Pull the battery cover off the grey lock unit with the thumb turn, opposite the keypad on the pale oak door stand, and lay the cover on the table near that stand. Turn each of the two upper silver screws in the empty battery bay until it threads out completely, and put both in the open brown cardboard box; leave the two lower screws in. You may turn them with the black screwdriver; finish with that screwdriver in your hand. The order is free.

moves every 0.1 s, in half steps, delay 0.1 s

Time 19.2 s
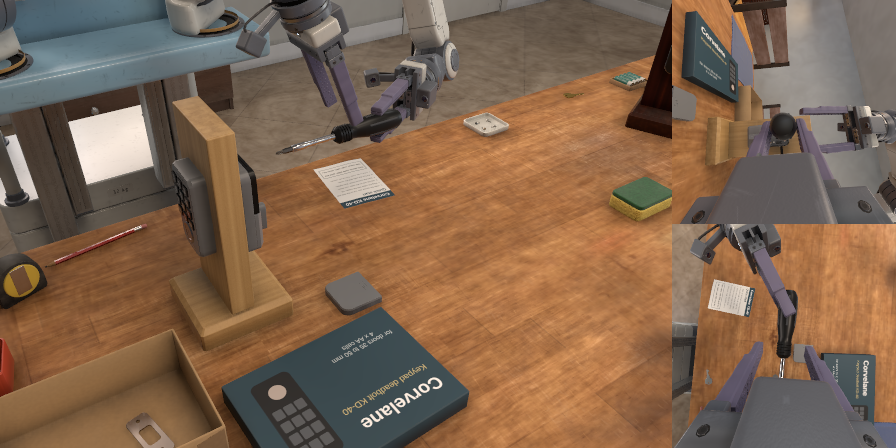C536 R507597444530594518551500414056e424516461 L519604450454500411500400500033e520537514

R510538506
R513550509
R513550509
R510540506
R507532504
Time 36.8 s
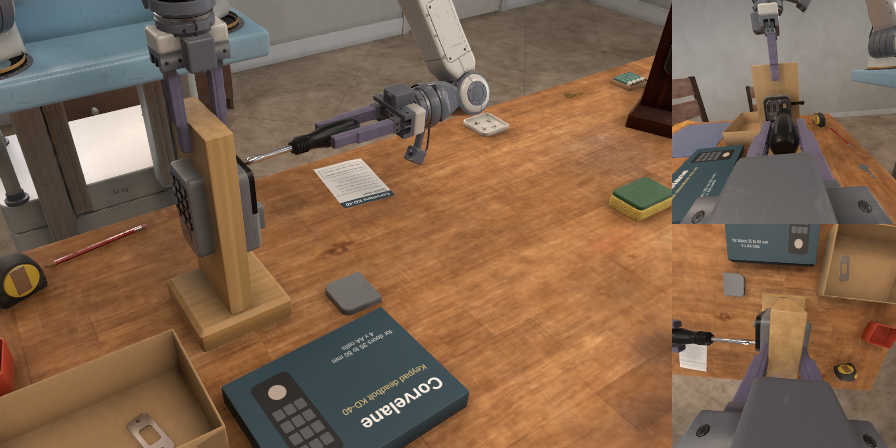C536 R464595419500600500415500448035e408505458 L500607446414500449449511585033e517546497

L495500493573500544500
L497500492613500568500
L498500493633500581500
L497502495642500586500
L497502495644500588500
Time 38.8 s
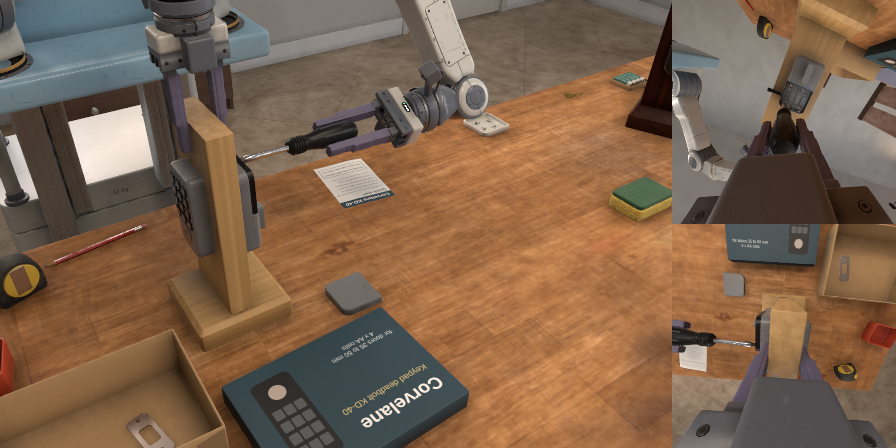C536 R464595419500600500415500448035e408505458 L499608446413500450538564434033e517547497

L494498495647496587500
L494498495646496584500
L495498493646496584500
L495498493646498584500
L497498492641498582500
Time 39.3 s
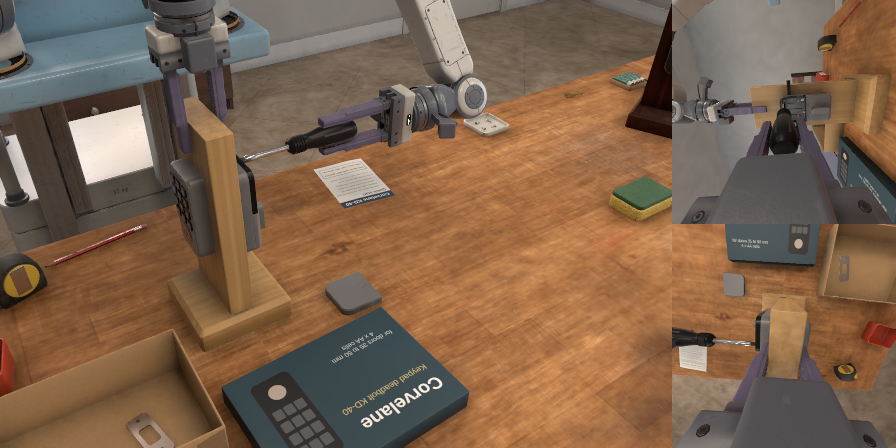C536 R464595419500600500415500448035e408505458 L499607446414499450487597520033e517547497

L495500493605498559500
L495500493565500535500
hold
L494502495513500506500
hold
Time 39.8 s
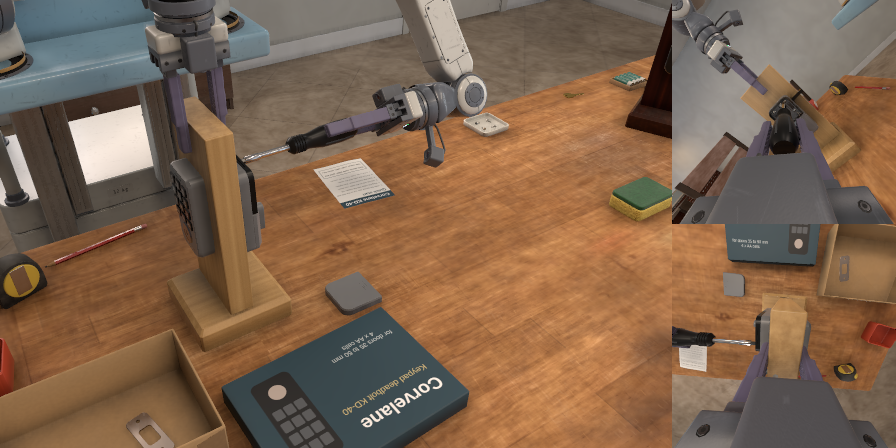C536 R464595419500600500415500448035e408505458 L499606446414499449461564566033e517546497

hold
L501502498
L506504502495500496500
L506504502460500473500
L506504502418498448500
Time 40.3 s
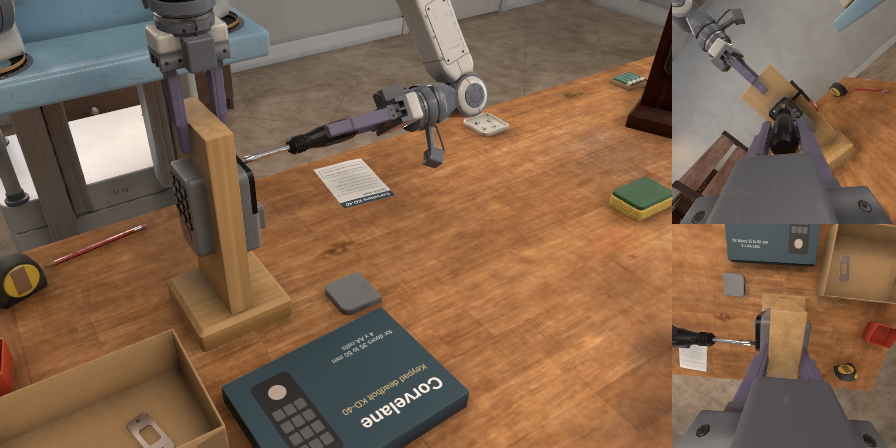C536 R464595419500600500415500448035e408505458 L500607446414500449462568563033e517547498

L503502503384500429500
L502504501367500422500
L502504501361500416500
L503504500358500417500
L501502498356500415500
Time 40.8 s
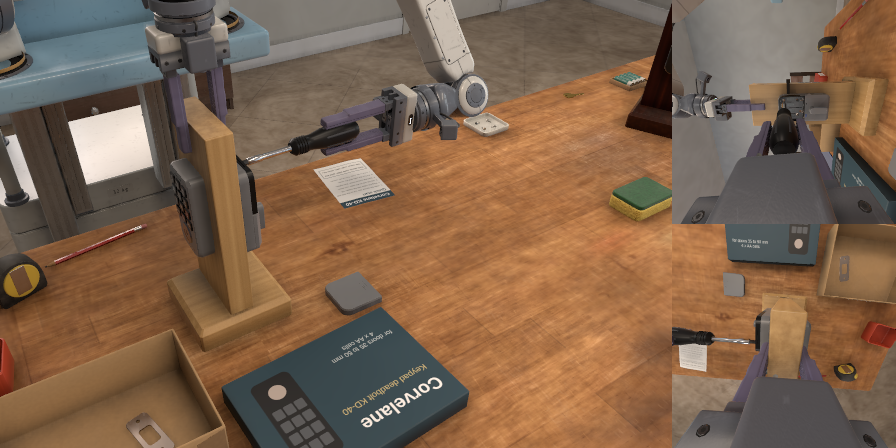C536 R464595419500600500415500448035e408505458 L500607447414500449508599487033e518547498

L503502497356500415500
L503502497358500414500
L503502497358500414500
L503502497358500414500
L503500497358500414500
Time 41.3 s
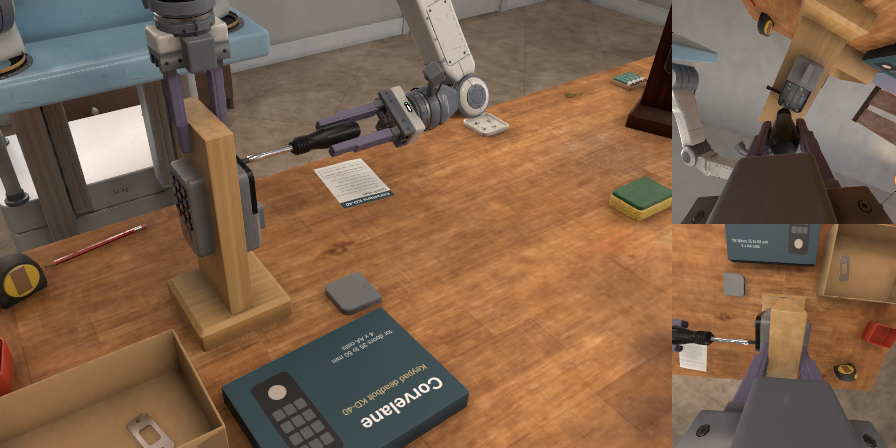C536 R464595419500600500415500448035e408505458 L501608446414500449549530418033e518548498

L501500496356502415500
L503498497356502415500
L503498497356500415500
L501498498358500414500
L501496498358500414500
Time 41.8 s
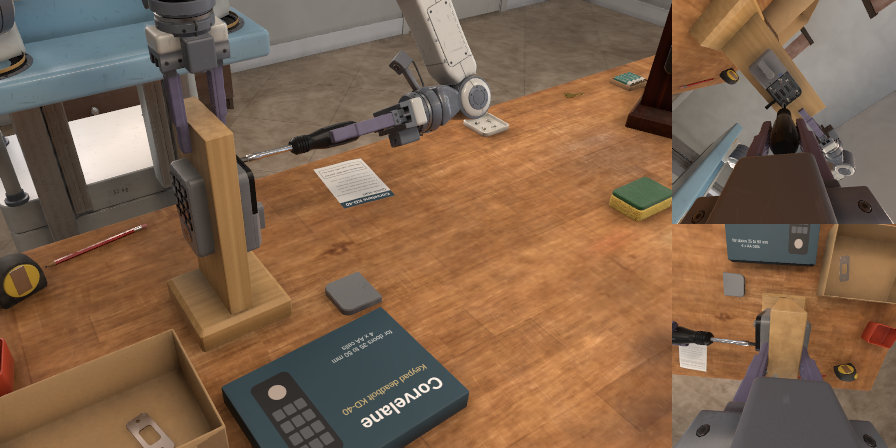C536 R464595419500600500415500448035e408505458 L501608446414500449535428441033e518548497

L501496498356500412500
L500496500355500414500
L500496500356500415500
L500496500356500415500
L500496503358500414500
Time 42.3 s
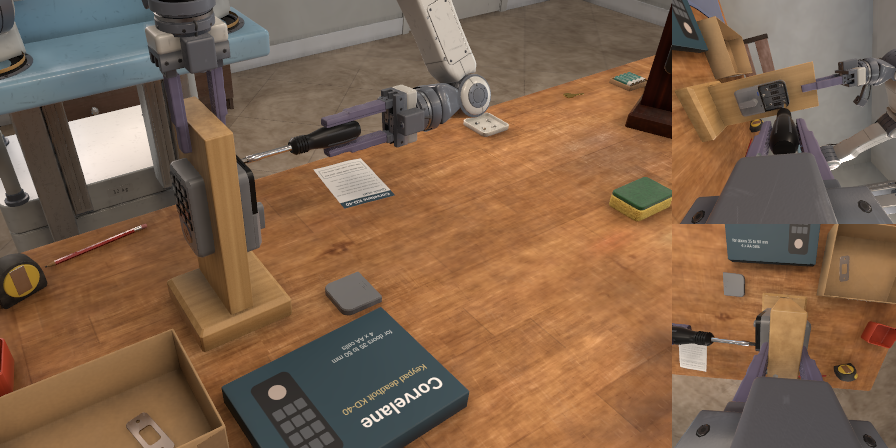C536 R464595419500600500415500448035e408505458 L501607446414500449482406530033e517547497

L500498503358500414500
L500498503358500414500
L499500502358500414500
L497500503364500419500
L493500499399500439500
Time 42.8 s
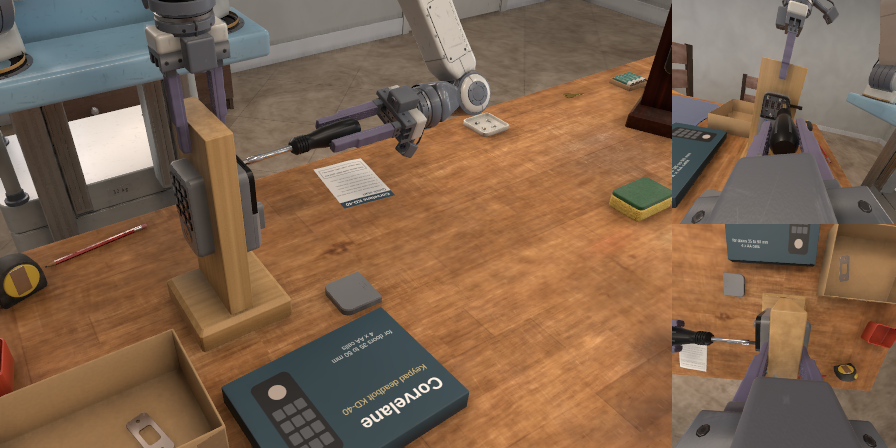C536 R464595419500600500415500448035e408505458 L501607446414500449449489585033e517547498

L488500495447500470500
L488500492515500510500
L494500492573500544500
L495500493613500568500
L497500492633500581500
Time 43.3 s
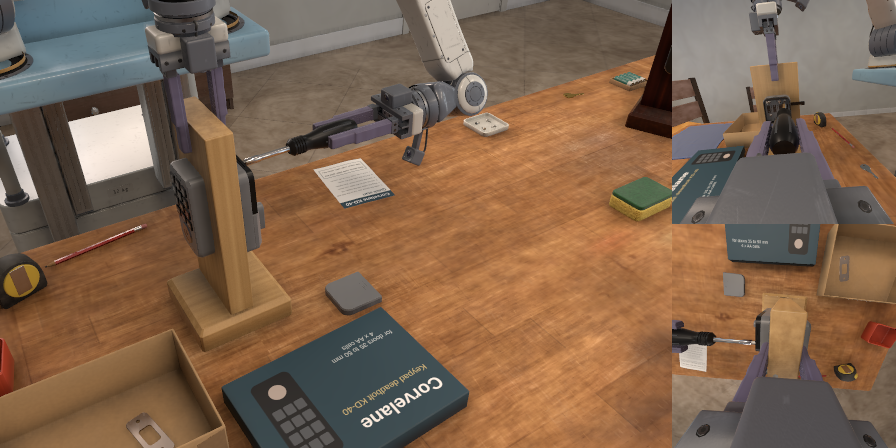C536 R464595419500600500415500448035e408505458 L500606446414500448449482584033e517546497

L495502493642500586500
L495502493644500588500
L495502493644500588500
L494502495645500589500
L494504495644500590500
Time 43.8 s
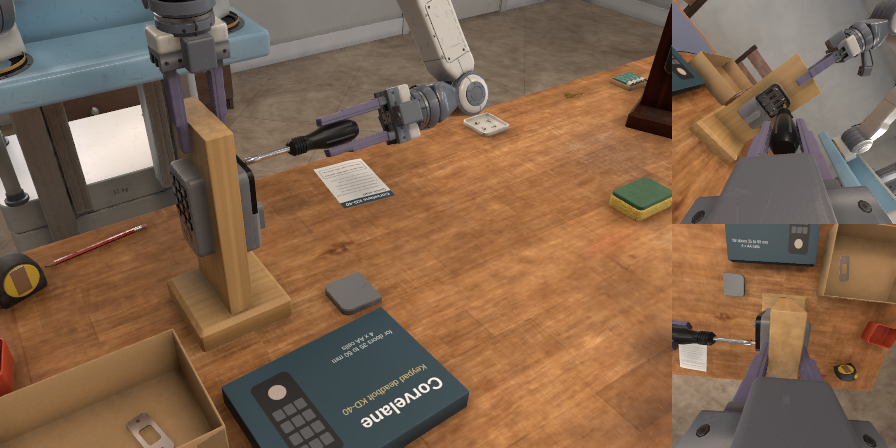C536 R464595419500600500415500448035e408505458 L500607445414501448484404524033e517546497

L494504498644500590500
L494504498644500590500
L494502498644500590500
L493500496644500590500
L493500496644498590500
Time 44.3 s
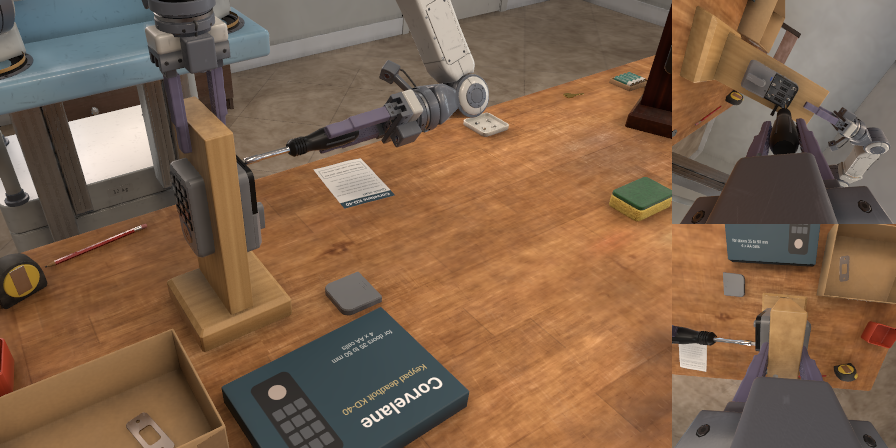C536 R464595419500600500415500448035e408505458 L500608445414502449536432436033e517547497

L493500496644498590500
L493500496644496590500
L493498496644496590500
L493498496644496588500
L493498496644496588500
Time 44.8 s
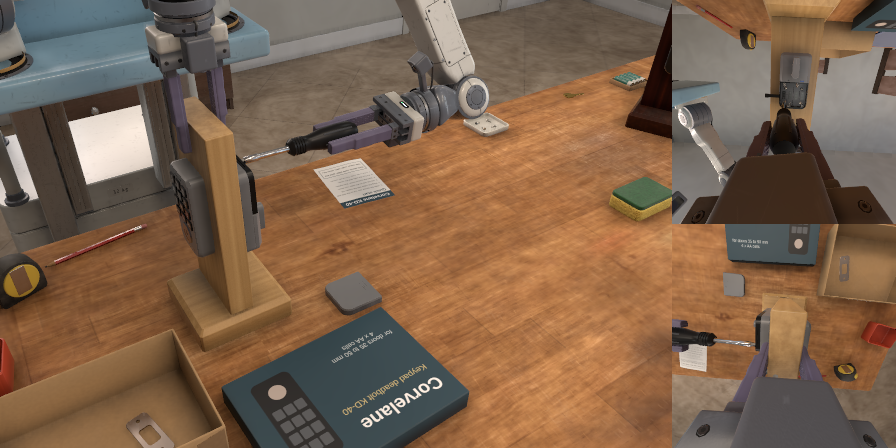C536 R464595419500600500415500448035e408505458 L500608446413501450546536419033e517547497

L494496495644496588500
L494496495647496587500
L494496495647496587500
L495498493647496587500
L495498493646496584500
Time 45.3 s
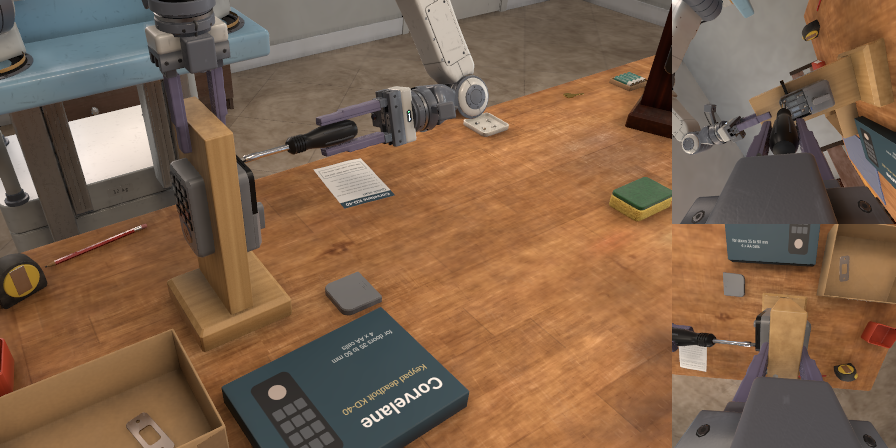C536 R464595419500600500415500448035e408505458 L499607447413499450504600492033e517547497

L495498493646496584500
L495498493640498579500
L495500493605498559500
L495502493565498535500
hold
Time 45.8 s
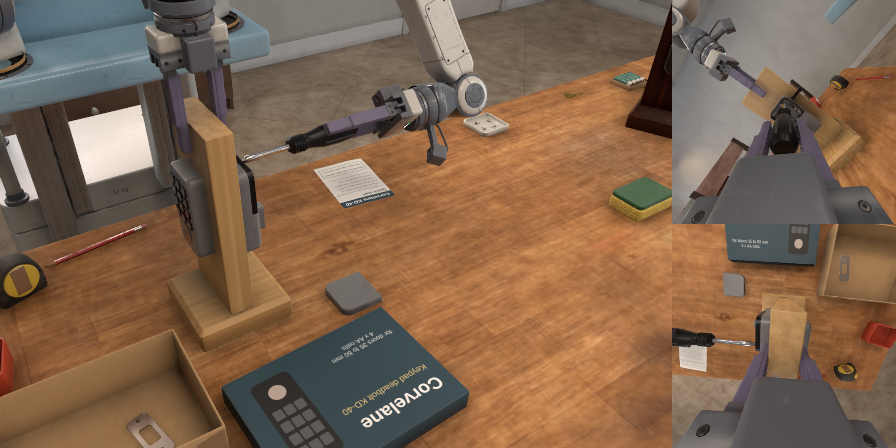C536 R464595419500600500415500448035e408505458 L499606446414499449462568563033e517547497

hold
hold
hold
L500504497
L506504500497500495500
L506504502460500473500
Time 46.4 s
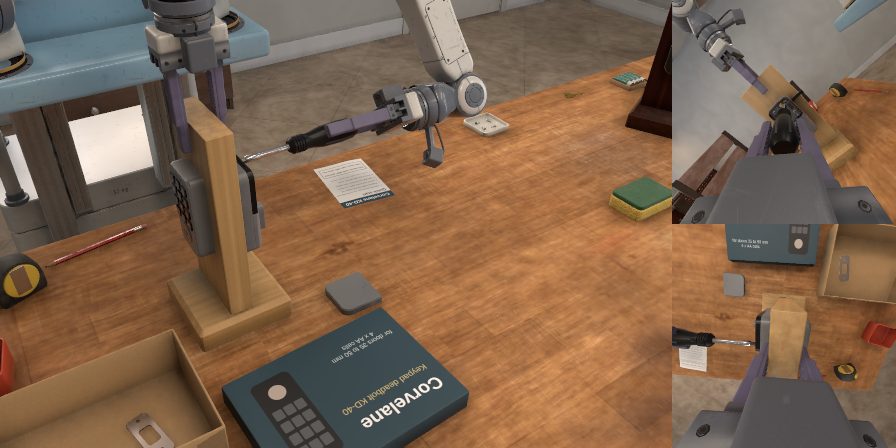C536 R464595419500600500415500448035e408505458 L500606446414499449460564566033e517547497

L506506502418498448500
L505502504384498429500
L502502501367500422500
L501504498361500416500
L501504498358502417500
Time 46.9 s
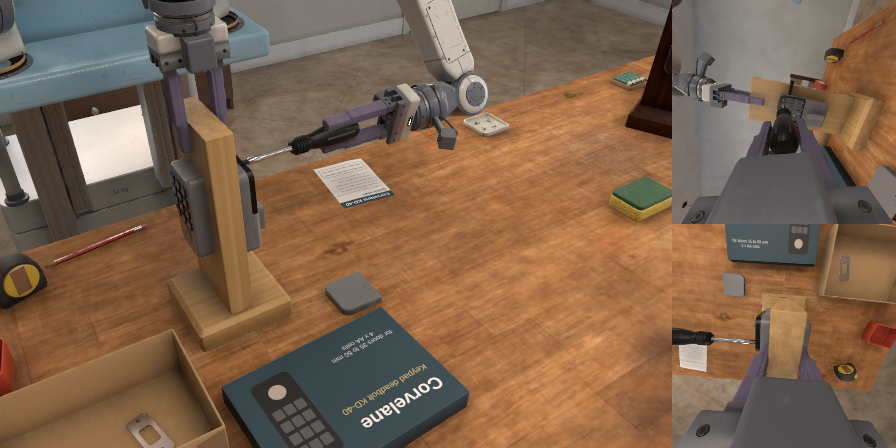C536 R464595419500600500415500448035e408505458 L500607447414500449497600506033e517547498

L501504498356500415500
L501502498356500415500
L503502497358500414500
L503502497358500414500
L503502497358500414500
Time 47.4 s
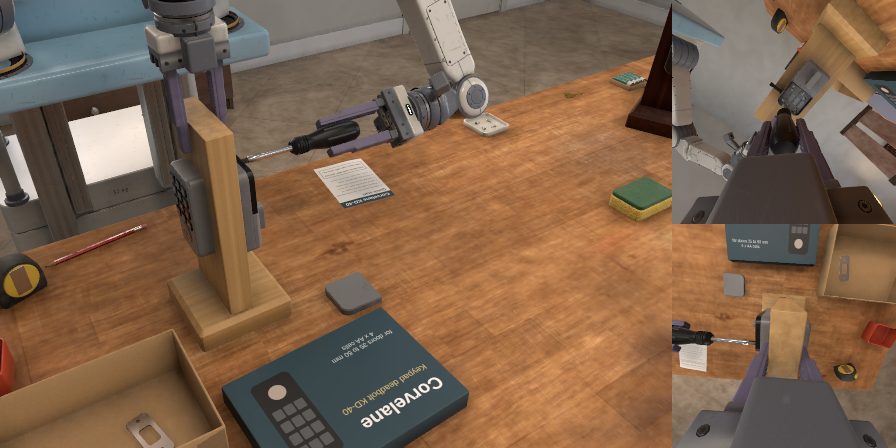C536 R464595419500600500415500448035e408505458 L500608446414500449544550426033e518548498

L503500497356500415500
L503498497356500415500
L503498497356500415500
L503498497358500414500
L503498497358500414500
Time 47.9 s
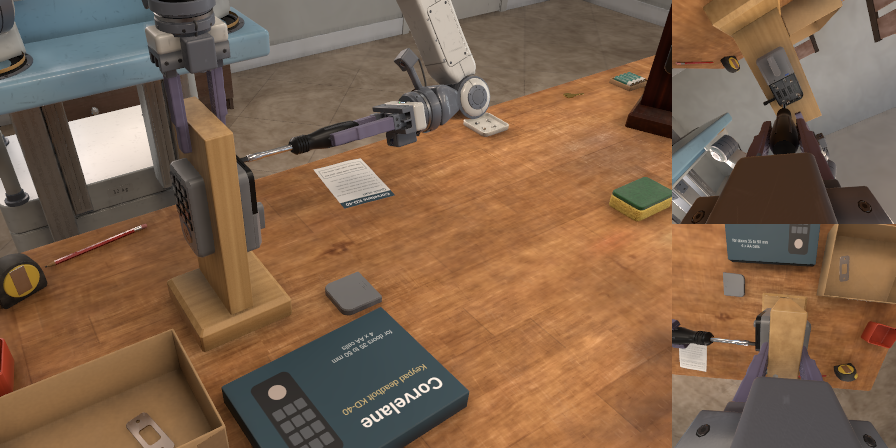C536 R464595419500600500415500448035e408505458 L501608446414500449543445429033e518548497

L501496498358500414500
L501496498356500412500
L500496500356500412500
L500496500358500414500
L499496502358500414500
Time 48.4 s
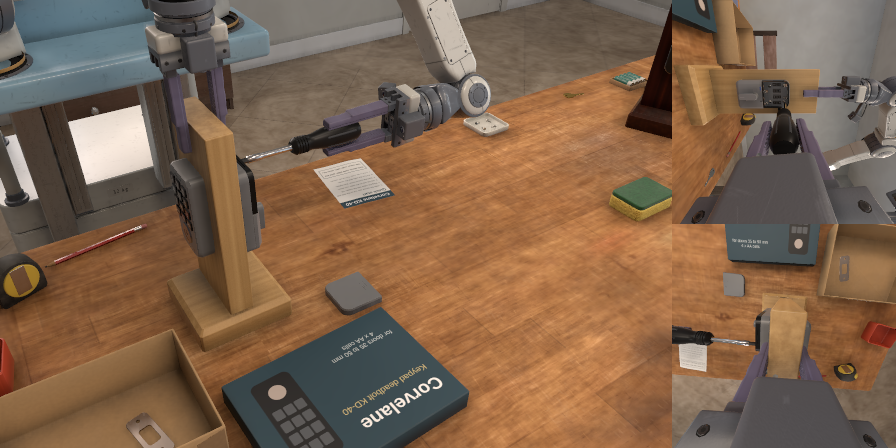C536 R464595419500600500415500448035e408505458 L501607445414500449493401511033e517547498

L499496502358500414500
L500498503356500415500
L500498503356502415500
L500500503358502414500
L497500503365500418500
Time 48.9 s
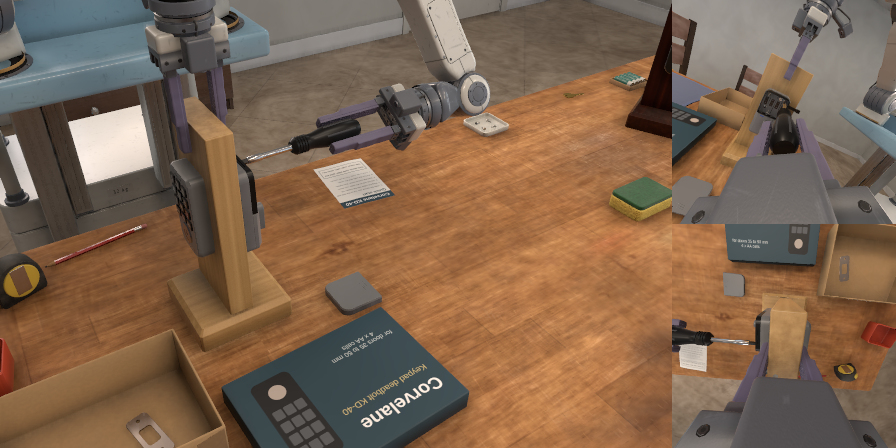C536 R464595419500600500415500448035e408505458 L501606446414500449452468581033e517547498

L493500499399500439500
L488500495441500465500
L490500494473500485500
hold
hold
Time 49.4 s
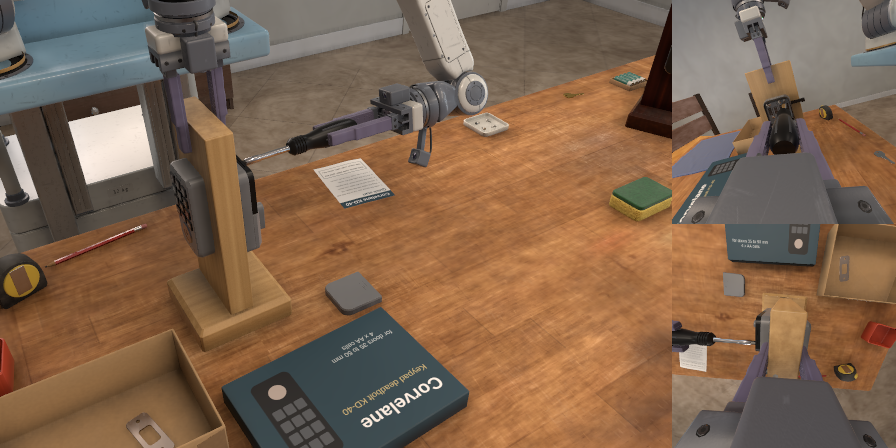C536 R464595419500600500415500448035e408505458 L500606446414500449450519584033e517546498

hold
L495500496
hold
L495500496506500505500
L495500496539500526500
L497500495577500548500
L497500495610500566500
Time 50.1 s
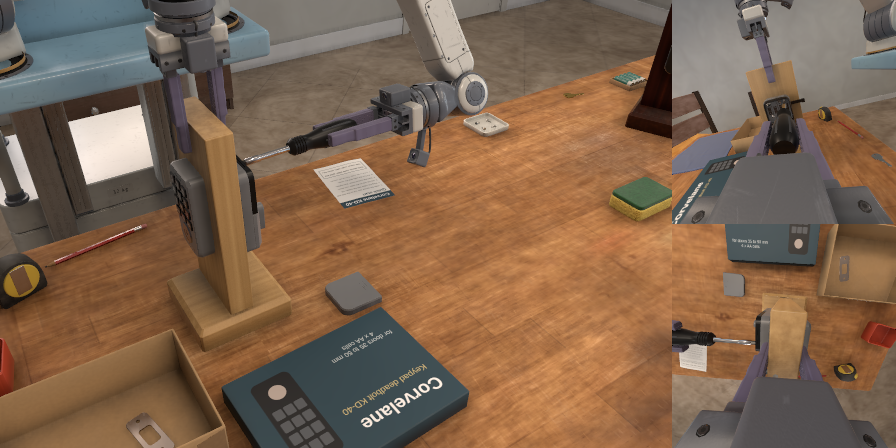C536 R464595419500600500415500448035e408505458 L500606446414500449449502586033e517546497

L498500493625500576500
L497502495632500580500
L497502495633500581500
L497502495635500582500
L497502495635500582500
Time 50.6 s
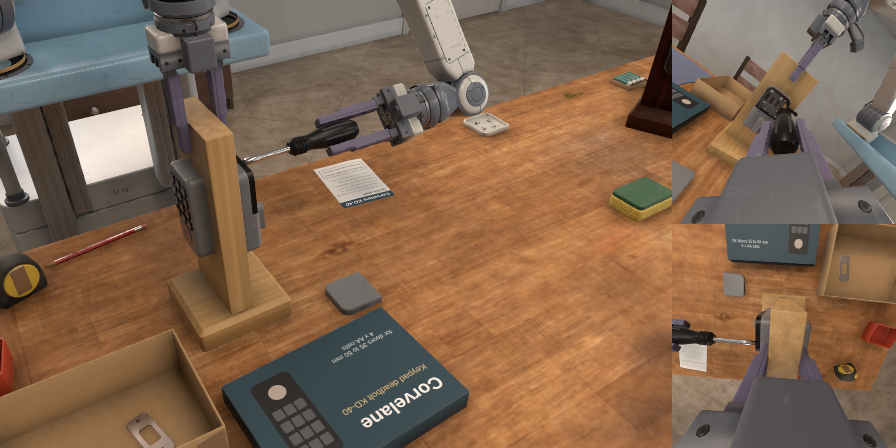C536 R464595419500600500415500448035e408505458 L500607445414501448470418549033e517546497

L495502496635500582500
L495502496635500582500
L494502498634500584500
L494502498634500584500
L494502498634500584500
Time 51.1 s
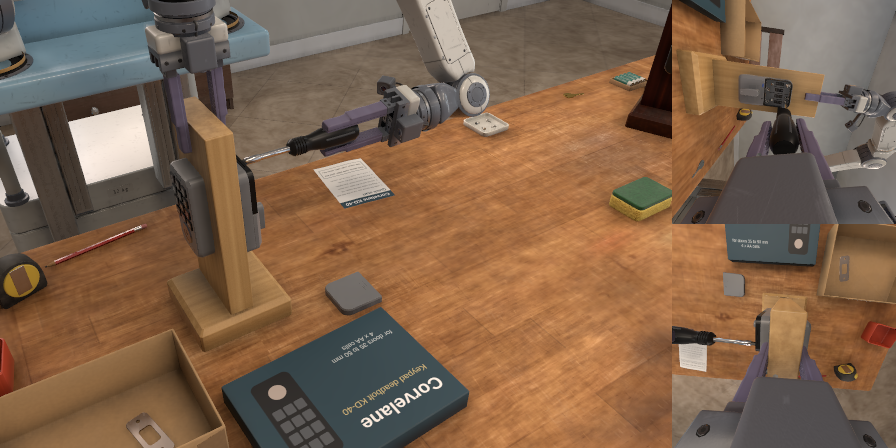C536 R464595419500600500415500448035e408505458 L500608445414501449520409464033e517547497

L494502498628498579500
L494500498594498560500
L495500496555498537500
hold
hold
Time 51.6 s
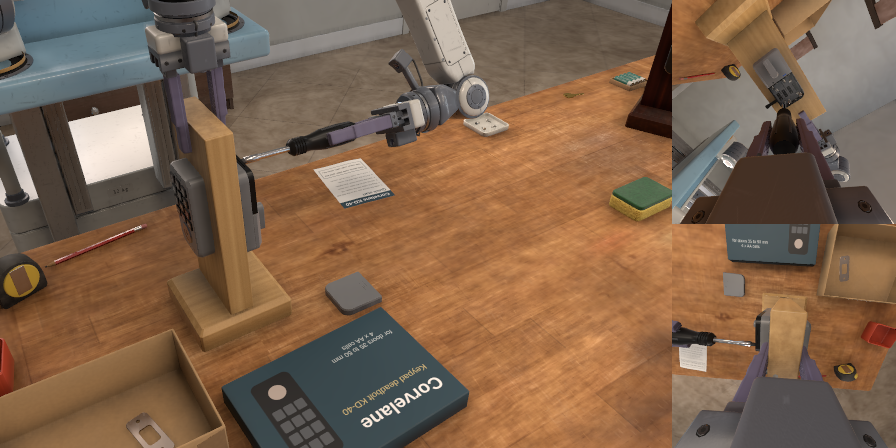C536 R464595419500600500415500448035e408505458 L500608446414501450545455423033e517547497

hold
L497498495502498504500
hold
hold
L495498496540498527500
L495498496579498550500
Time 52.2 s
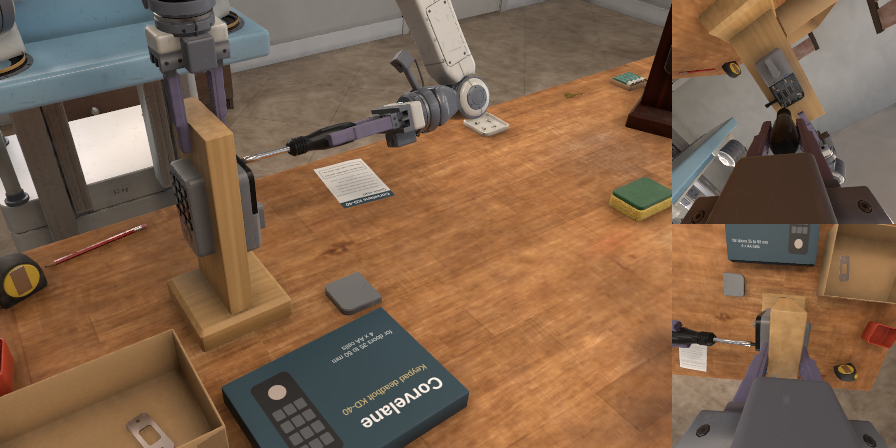C536 R464595419500600500415500448035e408505458 L500608446413501450546460420033e517548497

L494498498613496568500
L494498498626496577500
L494498498632496580500
L494498498633496581500
L495498496633496581500
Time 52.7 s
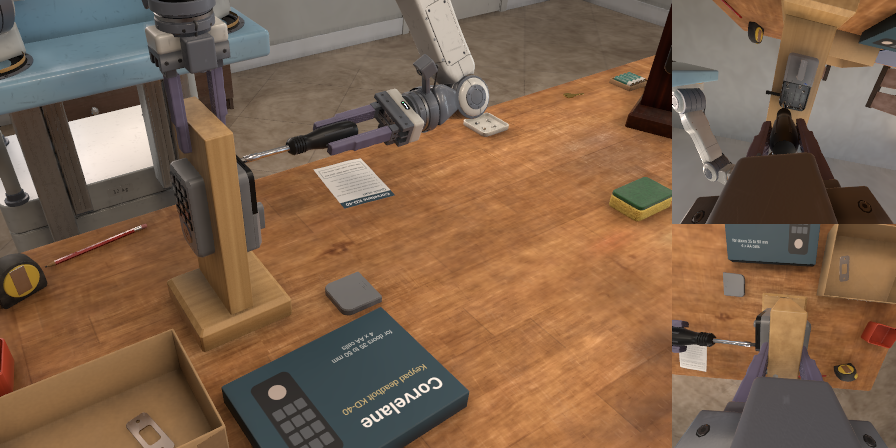C536 R464595419500600500415500448035e408505458 L500608446413500450543549425033e517547497

L495498496636496581500
L495498496636496581500
L495498496636496581500
L495498493635496580500
L495498493636498578500
